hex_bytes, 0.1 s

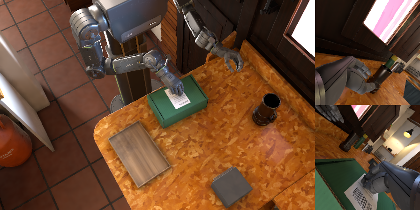R 45 1211 694, 28 91 -30, 63 -41 -66, 0, tips 13 39 103, 21 44 106, 4 42 105, -8 35 50, -18 34 45. L 296 1137 767, 19 25 -95, -98 1 -20, 20, tips 12 -23 105, 18 -56 105, 3 -55 105, -10 -56 102, -23 -58 91. Base. Camera 1307, -4 89 46, 100 5 0

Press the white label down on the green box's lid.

8367557B7800800800FFF8018197F88008008008007F37FA80080B7EF7FE8027F07FE7FD808800800800BF8800800800800800800800800800800800800800800800800800800
